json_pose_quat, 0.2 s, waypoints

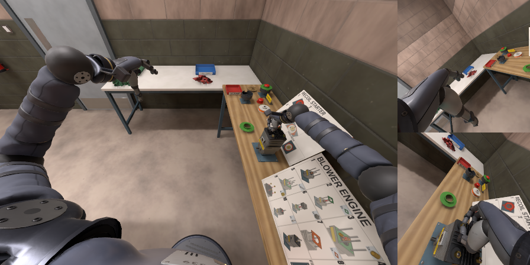R 744 -215 1030, 0 0 -100, 99 13 0, 0, tips 18 35 107, 19 55 108, 6 45 70, -10 41 63, -21 41 56. L 518 329 1326, 47 -4 -88, -88 8 -47, 96, tips 15 13 123, 24 -106 124, 6 -106 126, -10 -40 66, -22 -39 60. Base. Camera 127 22 1555, 66 19 -72, 27 -96 0
{"right": {"position": [0.744, -0.215, 1.030], "rotation": [0.001, 0.660, 0.752, -0.001], "gripper": 0.000, "thumb": [0.018, 0.035, 0.107], "index": [0.019, 0.055, 0.108], "middle": [0.006, 0.045, 0.070], "ring": [-0.010, 0.041, 0.063], "little": [-0.021, 0.041, 0.056]}, "left": {"position": [0.518, 0.329, 1.326], "rotation": [0.161, -0.655, 0.716, -0.179], "gripper": 0.096, "thumb": [0.015, 0.013, 0.123], "index": [0.024, -0.106, 0.124], "middle": [0.006, -0.106, 0.126], "ring": [-0.010, -0.040, 0.066], "little": [-0.022, -0.039, 0.060]}, "base": [0.000, 0.000, 0.000]}

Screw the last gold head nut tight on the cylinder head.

{"right": {"position": [0.744, -0.214, 1.031], "gripper": 0.004, "thumb": [0.020, 0.033, 0.106], "index": [0.018, 0.059, 0.107], "middle": [0.006, 0.045, 0.069]}, "left": {"position": [0.518, 0.330, 1.326], "ring": [-0.010, -0.040, 0.065], "little": [-0.021, -0.039, 0.059]}}
